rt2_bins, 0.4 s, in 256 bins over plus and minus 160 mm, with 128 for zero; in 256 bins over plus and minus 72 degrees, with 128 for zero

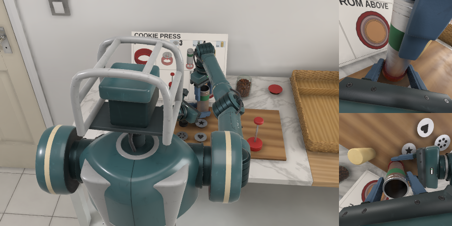R 641 -163 117, 0 -2 -100, -71 70 -1, 58. L 637 -159 34, 63 -65 -43, -72 -69 0, 60. Base. Camera -584 -138 1133, 73 7 -68, 8 -100 -2

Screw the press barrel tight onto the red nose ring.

0 130 129 129 128 129 189 120 128 128 128 128 128 128 141 128 128 128
